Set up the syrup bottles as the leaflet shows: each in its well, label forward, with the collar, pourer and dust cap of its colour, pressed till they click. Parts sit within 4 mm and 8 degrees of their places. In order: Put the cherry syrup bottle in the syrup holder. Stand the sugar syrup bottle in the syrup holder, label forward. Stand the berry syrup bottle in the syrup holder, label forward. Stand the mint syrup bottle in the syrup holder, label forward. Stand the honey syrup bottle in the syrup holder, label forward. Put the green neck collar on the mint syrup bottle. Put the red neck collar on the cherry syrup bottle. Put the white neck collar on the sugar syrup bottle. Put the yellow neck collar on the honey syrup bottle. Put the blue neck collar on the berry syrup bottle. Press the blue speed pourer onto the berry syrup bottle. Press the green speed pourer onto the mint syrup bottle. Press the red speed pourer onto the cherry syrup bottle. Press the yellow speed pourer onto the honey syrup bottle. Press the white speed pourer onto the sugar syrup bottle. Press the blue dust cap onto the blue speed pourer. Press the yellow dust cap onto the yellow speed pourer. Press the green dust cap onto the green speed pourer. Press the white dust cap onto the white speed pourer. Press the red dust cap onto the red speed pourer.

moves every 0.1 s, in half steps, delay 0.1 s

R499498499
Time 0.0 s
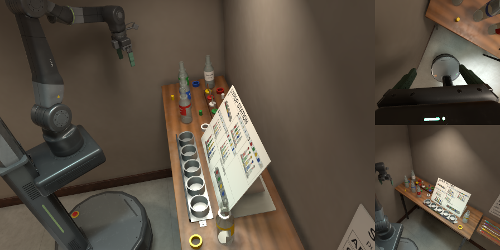C540 R405659570500600500563500422110e352561505

B502500496
B506498485
R501500499 B512496471
B517494457
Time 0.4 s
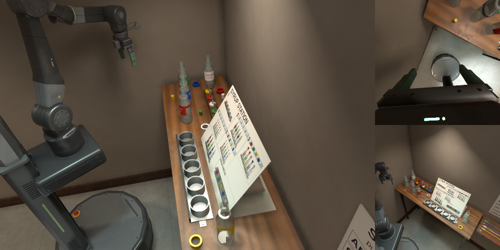C540 R414659566500600499558499419110e356560505

B522493445
B526491436
B528490429
B529489426
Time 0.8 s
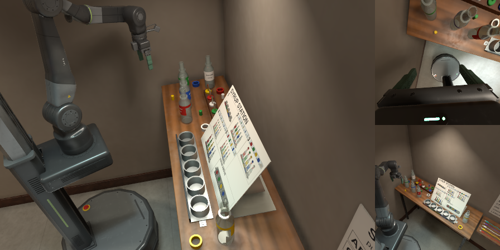C540 R443659551500600499541500409110e372561502

B529489426
B528490430
B525491436
B522493445
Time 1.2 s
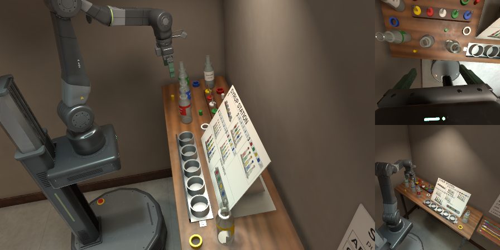C540 R466659532500600500524500403110e390561496

B517494457
B512496471
B506498485
hold
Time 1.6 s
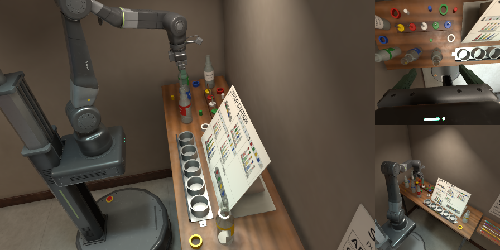C540 R477659520500600500515500401110e398560491

hold
hold
hold
hold
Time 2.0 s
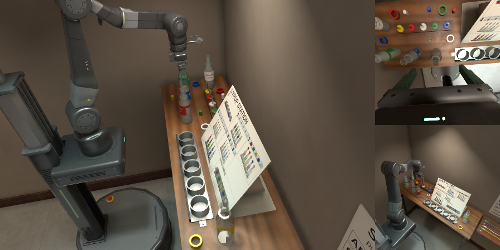C540 R476659520500600500515500401110e398561492

hold
R496514501500518500460
R493528504501536499460
R488536505500550500460
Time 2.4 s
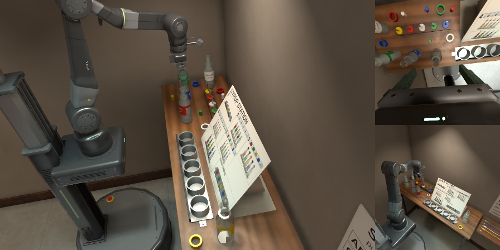C540 R476662521500600500502500400110e399561492

R488536505500558500500
R490534504500552500500
R491530502500540500460
R496516501501522499479
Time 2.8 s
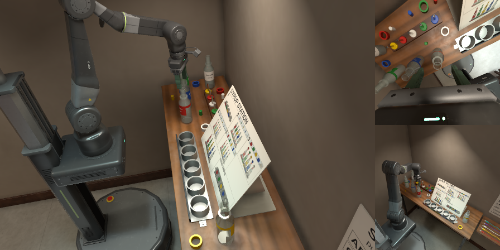C540 R474670522500600499464499407070e401562494

R497504500
hold
R499500499500500500500
R499500499
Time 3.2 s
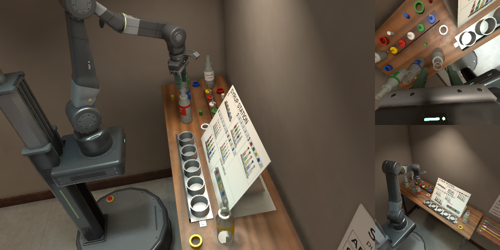C540 R474670522500600500463500407050e401562494

hold
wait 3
R497498497
hold
hold
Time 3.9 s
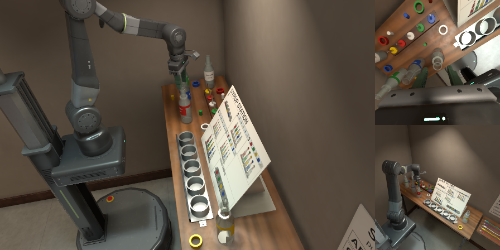C540 R473670522500600500463500407050e400562494

hold
R500516500
R500536500
R500550500
R497550500
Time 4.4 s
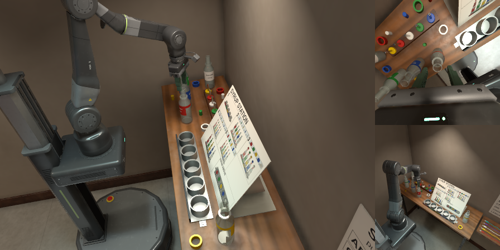C540 R474677522500600500463500407050e404563496

R497542500
R499530499
R497516497
hold
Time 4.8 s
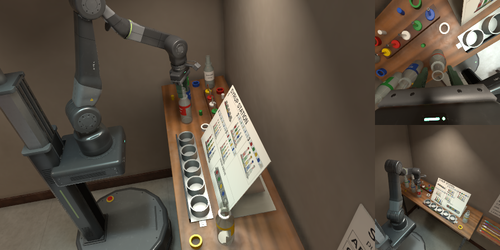C540 R473684522500600500463500407050e407565499

R499498499
R500498500500500500460
R499498499500500500460
R499498499500500500460
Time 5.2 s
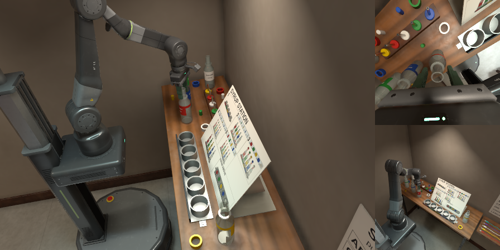C540 R473684522500600500463500407050e407565499

hold
R499500499500500500471
hold
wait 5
R499472490500502500500
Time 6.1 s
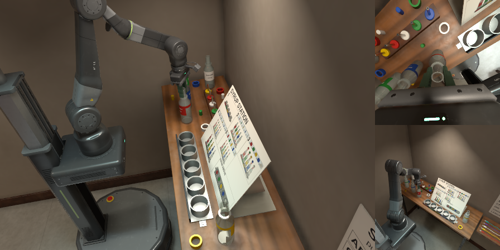C540 R473683522500600500463500407026e407564499

R498448477500506500500
R498438448500512500500
R498446418500518500500
R498456401500522500500
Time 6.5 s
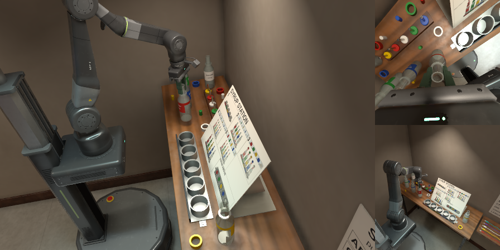C540 R473673512500600500455500411026e400561491

R499466395500524500500
R499474395500522500500
R498480398500520500500
R498494415499514499500
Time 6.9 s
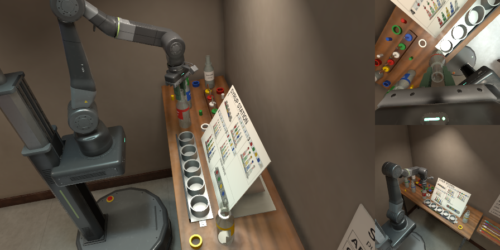C540 R473667488500600501440501420026e395559483

R498506436
R499506466499502501500
R500502489
hold
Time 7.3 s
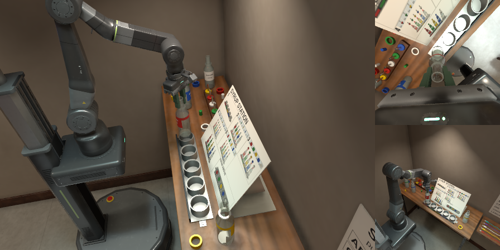C540 R473668481499600500439500421026e396559481

R499498501
hold
hold
hold
R499498501
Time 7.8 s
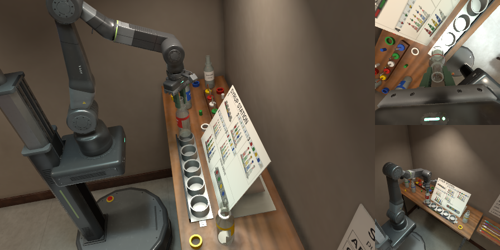C540 R473668482499600500439500421026e396559481

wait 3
R497506500499502499500
R497514500499504499500
R499520501
R499524501
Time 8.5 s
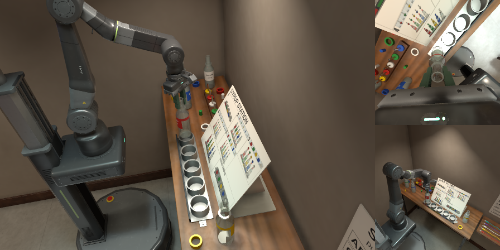C540 R473670482500600500437500422026e397559482

R497530500
R499534499
R499534499
R497530500
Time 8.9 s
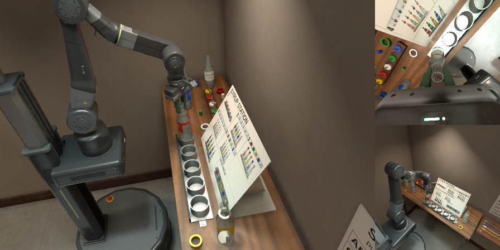C540 R473678482500600500437500422026e402561483

R497524500
R500516500
hold
R497500500
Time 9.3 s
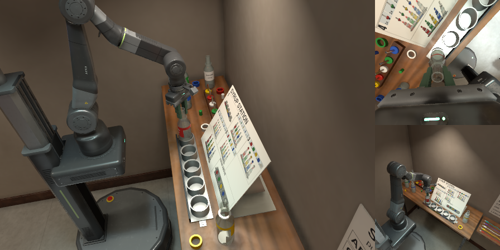C540 R473682482500600500437500422026e405561483

hold
hold
R500500500500500500519
hold
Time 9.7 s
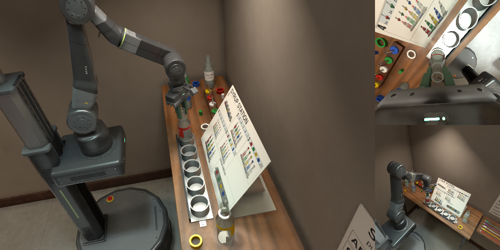C540 R473682482500600500437500422026e404561483

hold
R497500500
R497500500
hold
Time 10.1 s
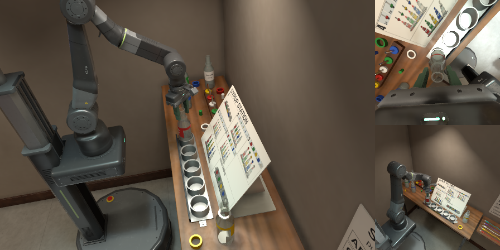C540 R473682482500600500437500422045e405561483

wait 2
R499470499
R500440506500500500505
R506430530500492500500
R515442560500482500500
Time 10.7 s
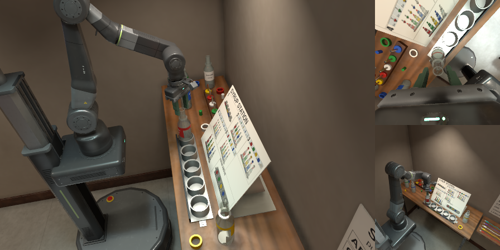C540 R474671486500600500440500420046e399560483

R525462586500474500500
R529480599500470500500
R530492603501466501500
R530496603503462500500
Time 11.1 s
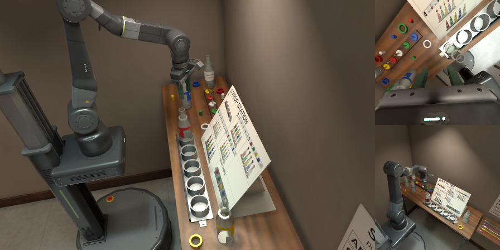C540 R481667507500600499461499408050e402561489

R528498602501460499500
R527498603500458500500
R527498603500456500500
R528500602503454500500
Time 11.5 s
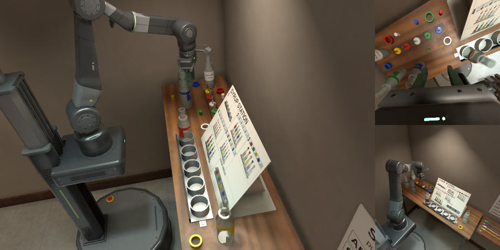C540 R487667529500600499492499400050e409565499

R528498602503454500500
R528498602501454499500
R528498602501454499500
R528498602501456499500
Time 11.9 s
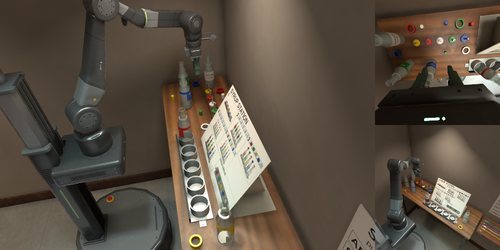C540 R493667549500600500522500402050e417572510

R528498602500458500500
R527498600500458500500
R529498599501460499500
R529498599501464499500
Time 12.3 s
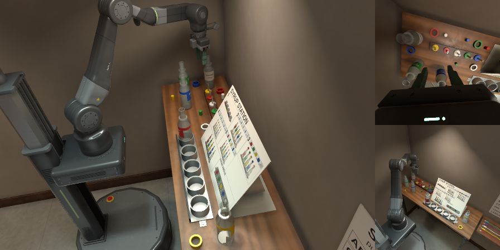C540 R499667571500600499551499414050e424581523

R527500600503468500500
R526506596501474501500
R521514579500482500500
R516518556501490499500
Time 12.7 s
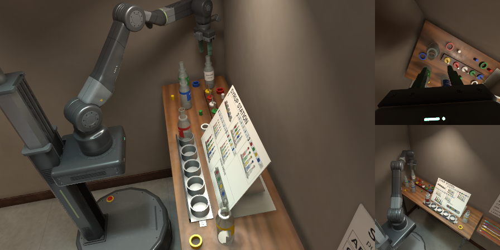C540 R505669591499600499567500425050e431596537

R507512529
R501502507501498499500
hold
R499498496
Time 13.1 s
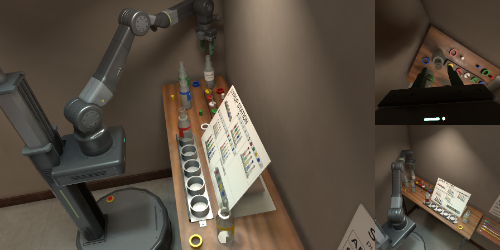C540 R506670595500600500568500427050e432600540

hold
hold
R499498496
hold
R499496496
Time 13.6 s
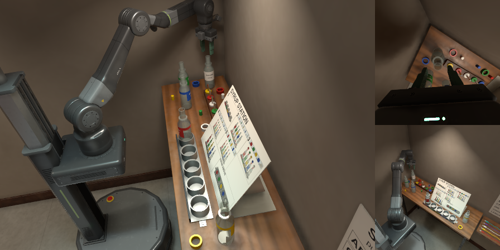C540 R506670595500600500568500427050e432600540

R499496496
hold
hold
R499516499
R499536499
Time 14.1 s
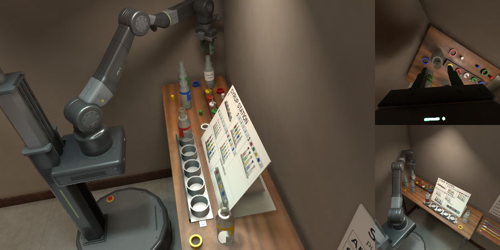C540 R506671595500600500568500427050e432600540

R499550499
R499550499
R497542497
R497528497
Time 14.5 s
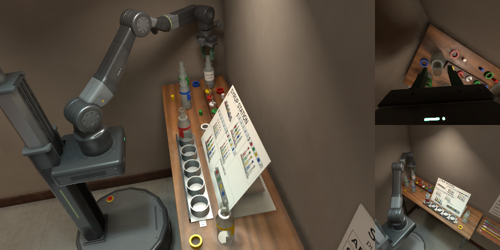C540 R507682595500600500568500427050e434602541

R499512499
R497504497
hold
R499498499500500500460
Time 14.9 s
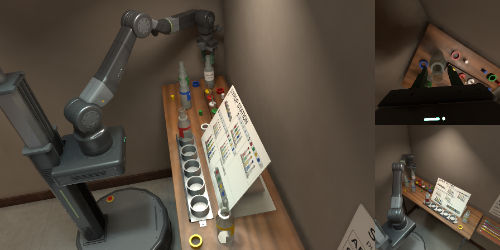C540 R506684595500600500568500427050e434603541

R499496499500500500460
R499498499500500500460
hold
hold
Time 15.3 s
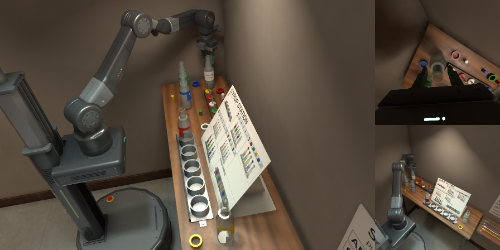C540 R507684595500600500568500427038e434603541

R497498497500500500472
hold
hold
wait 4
R499466496500502500500
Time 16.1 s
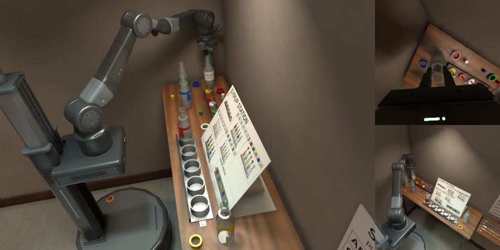C540 R506684595500600500568500427027e434603541

R499432496500504500500
R499402496501508499500
R496392493500512500500
R495388480500514500500
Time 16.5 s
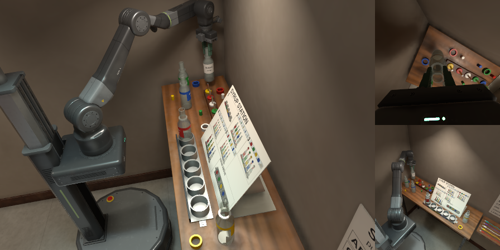C540 R506664594500600500563500422027e432599539

R496394463500516500500
R493412436501518499500
R491432416501518499500
R489456399500518500500
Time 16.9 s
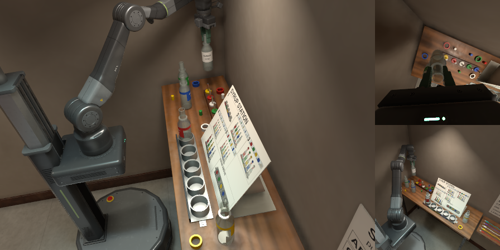C540 R505647580501600500552500415027e428588530

R487478392499520501500
R486492388500522500500
R486496388500522500500
R486498388500522500500
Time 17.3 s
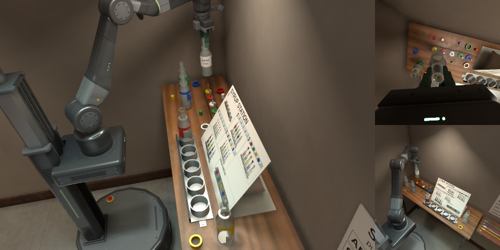C540 R503646556500600500538500408027e421576515

R486500388499522501500
R486500388499524501500
R486500388500526500500
R486500388500526500500
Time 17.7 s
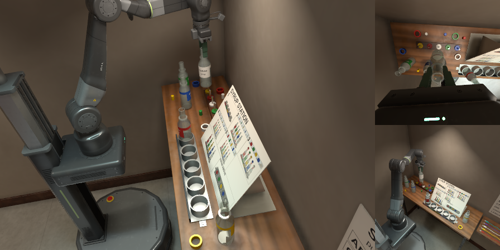C540 R500646532500600500520500402027e415569502

R486498388500524500500
R489500388500524500500
R486500388499526501500
R486500388499526501500
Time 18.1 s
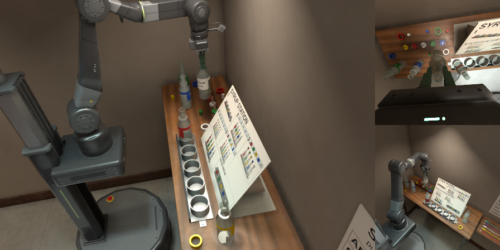C540 R498647511500600501504501400027e410564492

R488498389499526499500
R488500389499526499500
R485500389500526500500
R485500389500526500500
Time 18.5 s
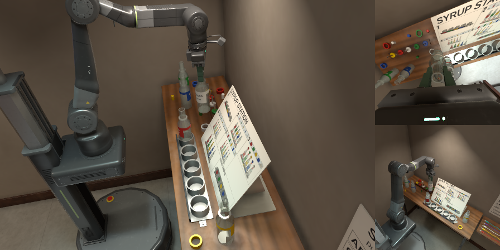C540 R495648485500600501482501402027e407562484

R488498389500526500500
R488500389499524501500
R488502389499524501500
R486500390497524500500
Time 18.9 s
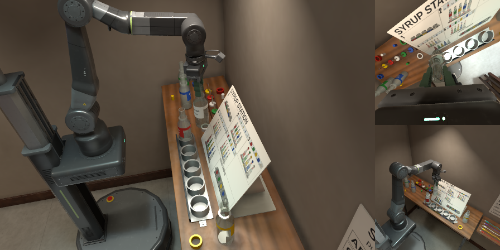C540 R493648461500600501465501406027e406562477

R486500390499524499500
R486500390500524500500
R488500389500522500500
R488500389497520500500
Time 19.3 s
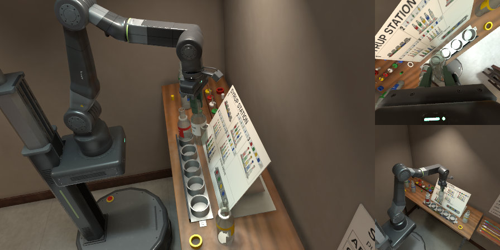C540 R491649440500600501451501413027e408562470

R486500390497520500500
R487502392500520500500
R487504392500518500500
R487512392500518500500
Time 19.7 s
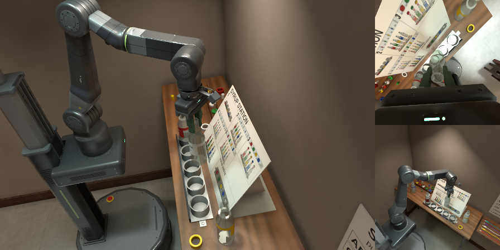C540 R488650413500600501438501422027e412565462

R487526398497516500500
R488550410497514500500
R490568430500512500500
R493570457500510500500
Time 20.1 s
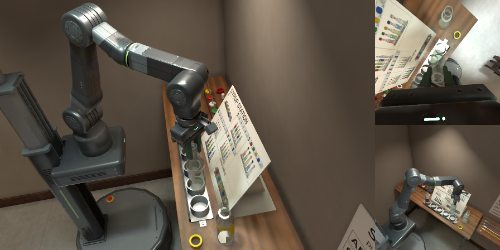C540 R486662395500600501430501429027e418570452

R497562481
R497534497
R497510503500502500500
hold
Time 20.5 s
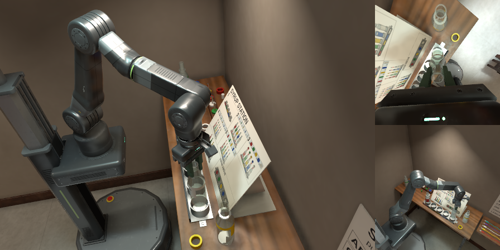C540 R486669394500600500429500430027e422572449

hold
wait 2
R498496504
R497496506
R495496507
